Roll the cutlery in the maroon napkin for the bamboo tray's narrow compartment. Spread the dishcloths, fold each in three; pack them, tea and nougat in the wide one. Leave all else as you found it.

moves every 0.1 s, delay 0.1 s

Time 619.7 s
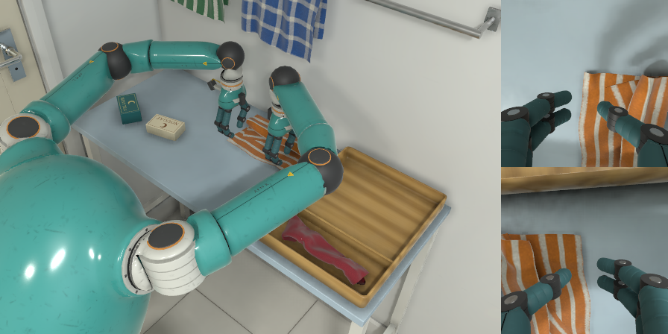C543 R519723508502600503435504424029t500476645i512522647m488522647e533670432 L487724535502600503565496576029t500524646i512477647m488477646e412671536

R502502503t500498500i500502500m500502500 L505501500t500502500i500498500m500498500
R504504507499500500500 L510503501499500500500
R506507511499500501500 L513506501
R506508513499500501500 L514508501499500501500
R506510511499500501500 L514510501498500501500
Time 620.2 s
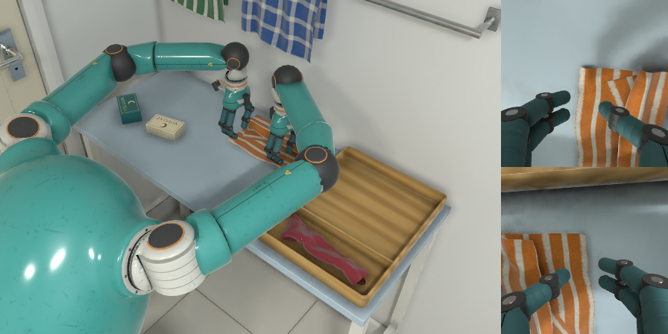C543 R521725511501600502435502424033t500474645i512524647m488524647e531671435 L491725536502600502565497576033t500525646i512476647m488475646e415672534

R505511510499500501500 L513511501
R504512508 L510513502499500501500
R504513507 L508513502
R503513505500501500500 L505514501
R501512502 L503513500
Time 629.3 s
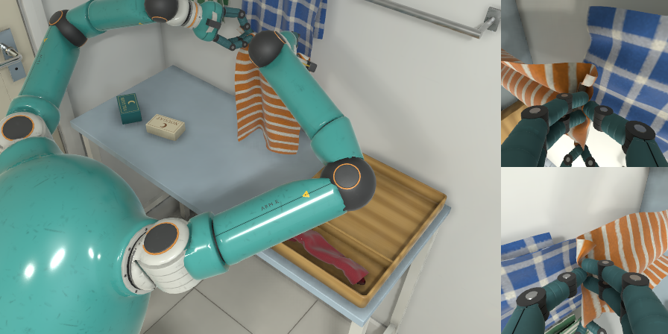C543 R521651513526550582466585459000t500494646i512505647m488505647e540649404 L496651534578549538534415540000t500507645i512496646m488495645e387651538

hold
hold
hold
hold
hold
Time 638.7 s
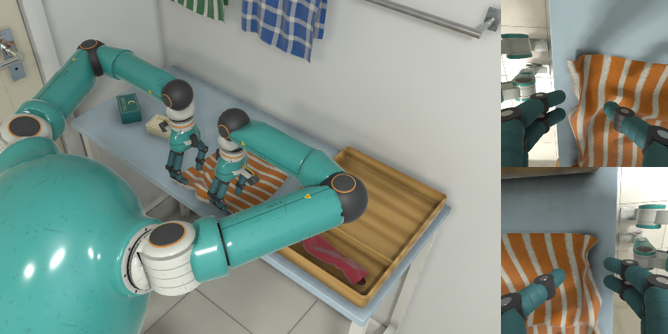C543 R486726471495600504435500424044t500469645i512530647m488530647e542669414 L460727494505600496565500576044t500531646i512470647m488470647e397672541

R524497518497500497500 L514496527502500503500
R523500518498500497500 L514499526502500503500
R520505515 L512506521
R515510512 L510511516
R510512509 L507513511e501503500
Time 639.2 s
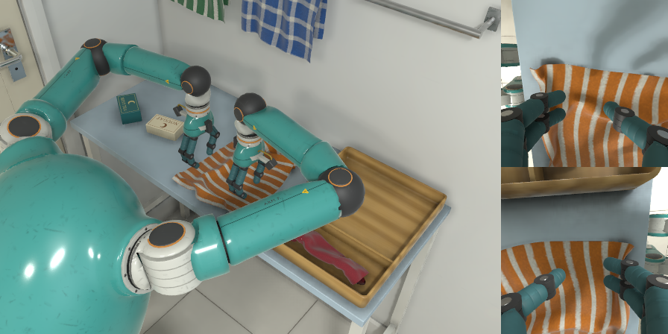C543 R499725480499600500435499424044t500469645i512530647m488530647e541669417 L467726507499600499565501576044t500531646i512470647m488470647e400672540

R506511506e499503503 L505511507
R503506503e500499500 L503505504
R501501501
L500500500
hold
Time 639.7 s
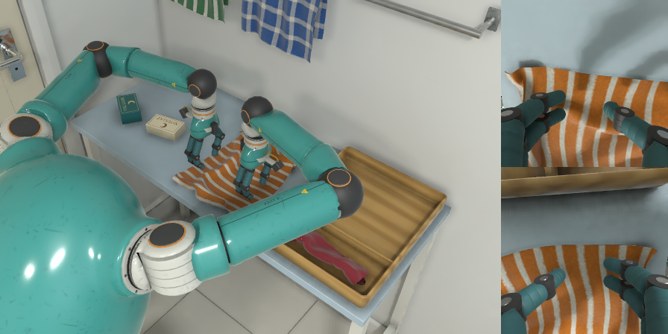C543 R502729483500600500435500424044t500469645i512530647m488530647e540670418 L469730511500600500565501576044t500531646i512470647m488470647e401673540

R500501500
R501504500 L498503503
R501508500500499500500 L497507505
R501510500 L498510505
R501510500 L499510503
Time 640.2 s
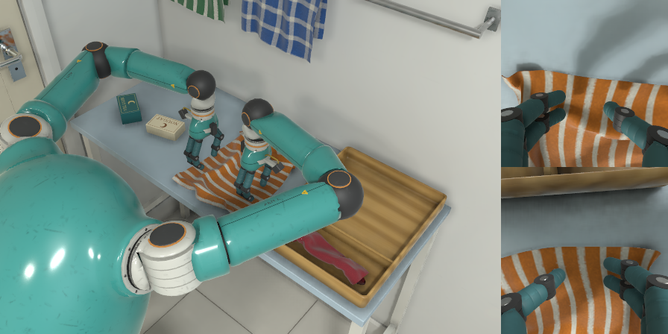C543 R502731483500600500435500424044t500469645i512530647m488530647e541671418 L468732512500600500565500576044t500531646i512470647m488470647e400674540

R500510500 L499511502
R500509500 L499510501
R500505500 L500506500
hold
hold
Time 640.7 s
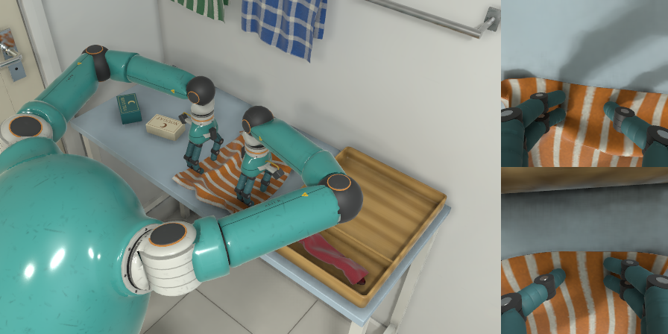C543 R502736483500600500435500424044t500469645i512530647m488530647e541673418 L468736513500600500565500576044t500531646i512470647m488470647e399676541

hold
Rt500504500i500495500m500495500 Lt500495500i500504500m500505500
R500502500t500505500m500494500 L500503499i500505500
Ri500495500 Lt500495500m500505500
R500503500499500500500t500505500i500495500m500494500 Lt500495500i500505500m500505500
Rt500505500i500495500m500494500 Lt500495500i500505500m500505500
Ri500495500m500494500 Lt500495500i500505500m500505500
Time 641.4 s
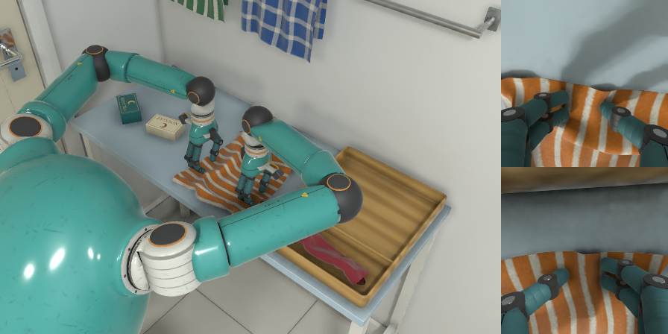C543 R502736483500600500435500424034t500474645i512525647m488524647e541673418 L468736512500600500565500576034t500526646i512475646m488475647e399676541

Rt500504500i500495500m500494500 Lt500495500i500505500m500505500
Rt500504500i500495500m500494500 Lt500495500i500504500m500505500
Rt500504500i500495500m500494500 L500504501t500495500i500504500m500505500
Rt500504500i500495500m500494500 Lt500495500i500504500m500505500
R500504500t500504500i500495500m500494500 L499503500t500495500i500504500m500505500
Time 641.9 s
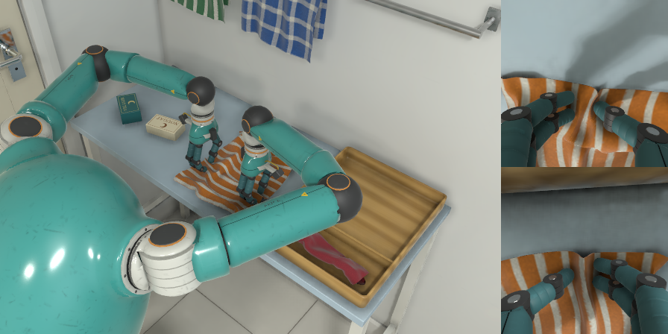C543 R502736483500600500435500424020t500480645i512518647m488516647e541673418 L468736512500600500565500576020t500519645i512481646m488482647e399676541

Rt500504500i500495500m500494500 Lt500495500i500504500m500505500
R500503500t500504500i500495500m500495500 L499504500t500495500i500504500m500505500
Rt500504500i500495500m500495500 Lt500495500i500504500m500505500
Rt500504501i500496500m500495500 Lt500496500i500504500m500505500
Rt500504501i500496500m500495500 Lt500496500i500504500m500505500
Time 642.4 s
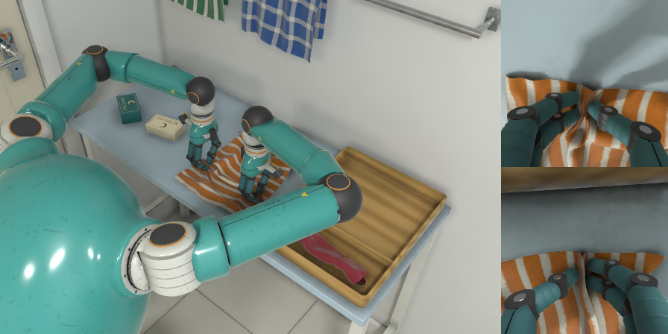C543 R502736483500600500435500424007t500486645i512511646m488508647e541673418 L468736512500600500565500576007t500511645i512487646m488489647e399676541

R500504500t500504500i500496500m500495500 Lt500496500i500504500m500505500
Rt500505500i500495500m500495500 Lt500496500i500504500m500505500
R500504499t500500499i500495500 Lt500501500i500504500m500506500
Ri500494500m500499500 L500503501i500505500m500501499
R501504500t500501499i500493499m500499499 L500504501i500505500
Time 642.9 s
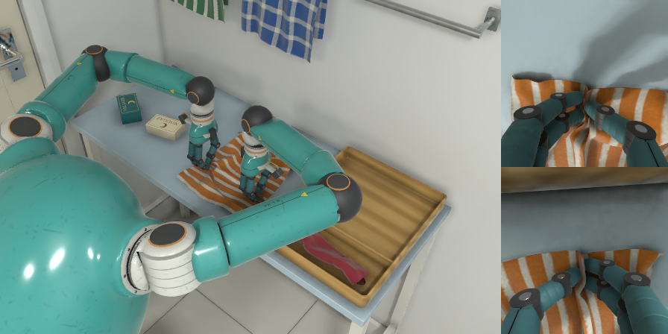C543 R502736483500600500435500424001t500487646i512506647m488504648e541673418 L468736512500600500565500576001t500510646i512491647m488493648e399676541

R501503500t500505498i500497498m500496498 Li500506500
Rt500509497i500496497m500493497 Li500505500
Rt500511496i500495496m500491496 L500503501t500499500i500501500
Ri500494497 Lt500495498i500503498m500504498
R500504500 Lt500491496i500505497m500507497
Lt500491496i500506497
hold
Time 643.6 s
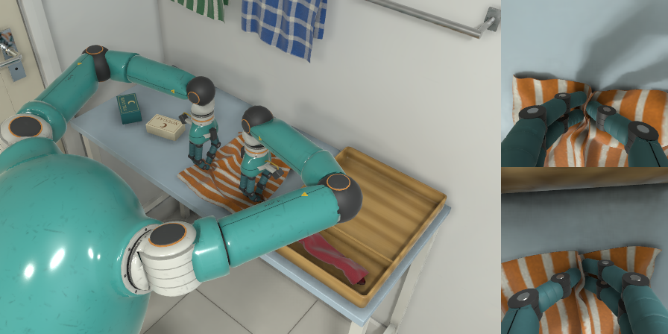C543 R502736483500600500435500424000t500488645i512505646m488503647e541673418 L468736513500600500565500576000t500510645i512494646m488493646e399676541

R501503500 L499504500
hold
hold
R500504500
hold
hold
hold
R500503500
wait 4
R501496501t500514495i500491496m500489495 L499496501t500488495i500509496m500510496
R502487501500500500500t500515493i500490495m500488494 L499487502t500486494i500510496m500511496
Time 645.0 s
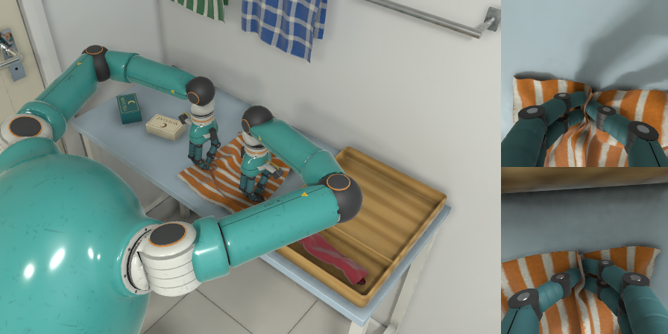C543 R502736483500600499435499424000t500488645i512505646m488503647e541673418 L468736512500600500565500576000t500510645i512494646m488493646e399676541

R504477503502500499500t500515493m500487494 L501476503502499499500m500511495
R505471504503500498500t500515493 L502470504503499498500i500511495
R507469505504501497500 L503469507504500497500
R509470507504500496500 L505470510504500496500
R509470508504500496500 L507470510505500496500
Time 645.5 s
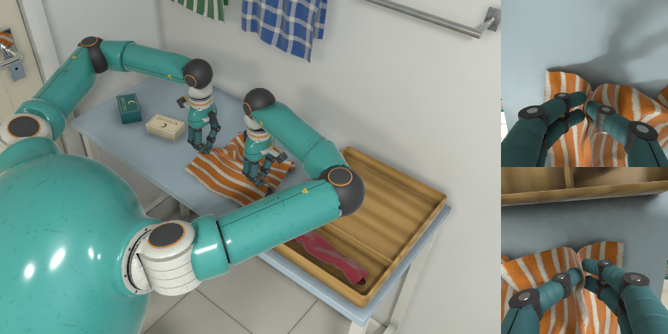C543 R505722485503600504435506424000t500488645i512505646m488504647e541668417 L469722515504600505565494576000t500510645i512494647m488493646e398670540

R509470508505500496500 L507470510505500496500
R508470507505500496500 L507470509505500496500
R508470507505500496500e497483498 L506470508505500496500
R508470507505500496500 L506470508505500497500
R507470508505500496500 L506470508505500496500
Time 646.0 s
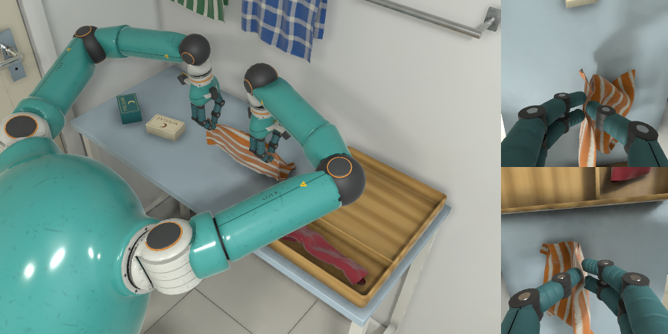C543 R510705489511598514436517425000t500488645i512505646m488504647e539659416 L473705521511598514564482575000t500510645i512494647m488494646e398662539

R507470508504500495500 L506470508505500496500
R507470508504500495500 L506470509505500496500
R506470507505500496500 L507470508505500496500
R507470507505500497500 L506470507504500497500e502483494
R507470507504500496500 L506469507504500497500
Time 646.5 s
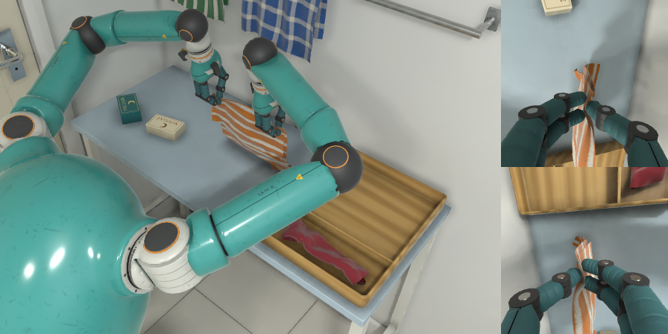C543 R514688494518596522438529427000t500488645i512505646m488504647e537652416 L477688525518596522562471573000t500510645i512494646m488494646e399654537

R506470507504500496500 L506469507504500496500
R506469507504501497500 L506470507504500496500
R506469506504500497500 L505470507504500497500
R505472506503500497500e493486501 L505472506504500497500
R505476505503500497500e493486501 L504475505504500497500
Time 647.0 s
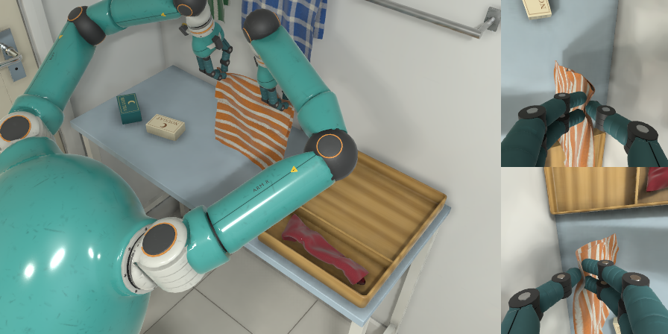C543 R517671498524593529440538430000t500488645i512505646m488504647e534645417 L480671529524593529560462571000t500510645i512494646m488494646e400646534

R504481504503500497500 L503480505503500498500
R503487503 L503486503502500499500
R502493502 L502493502t500486493
hold
hold
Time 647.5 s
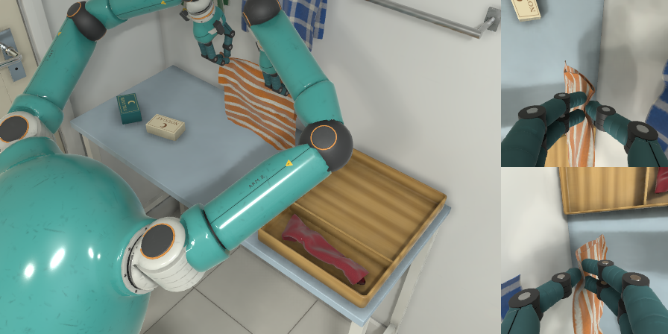C543 R519663500527591532441542431000t500488645i512505646m488504647e531641418 L482663531527591532559458569000t500510645i512494646m488494646e401642531

hold
R500500499
hold
hold
hold
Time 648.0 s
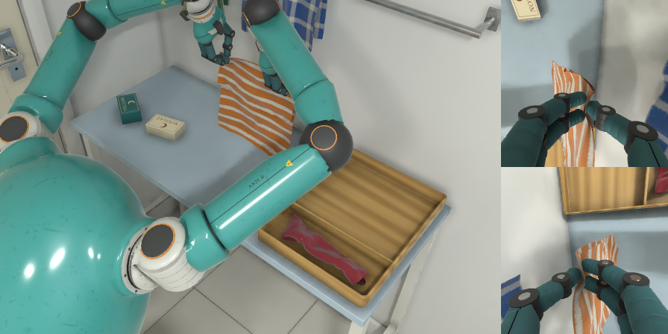C543 R518663499527591532441542431000t500488645i512505646m488504647e531641418 L482663531527591532559458569000t500510645i512494646m488494646e401642531

hold
hold
hold
hold
hold
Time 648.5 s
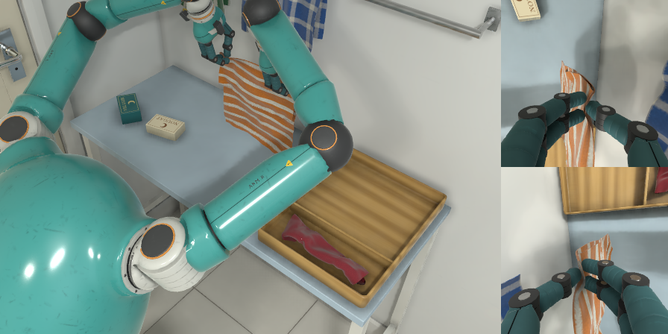C543 R519663499527591532441542431000t500488645i512505646m488504647e531641418 L482663531527591532559458569000t500510645i512494646m488494646e401642531

hold
hold
hold
hold
hold
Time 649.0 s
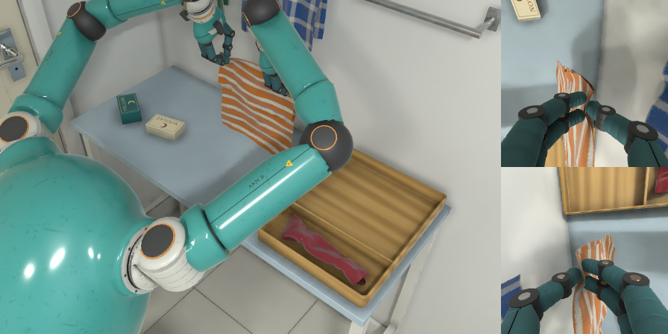C543 R519663499527591532441542431000t500488645i512505646m488504647e531641418 L482663531527591532559458569000t500510645i512494646m488494646e401642531

hold
hold
hold
B500499500
B500496500
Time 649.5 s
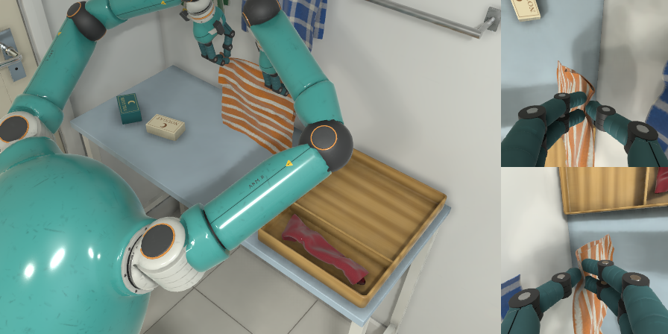C543 R519663499527591532441542431000t500488645i512505646m488504647e531641418 L482663531527591532559458569000t500510645i512494646m488494646e401642531

B500492500
B500488500
B500485500
B500481500
B500478501
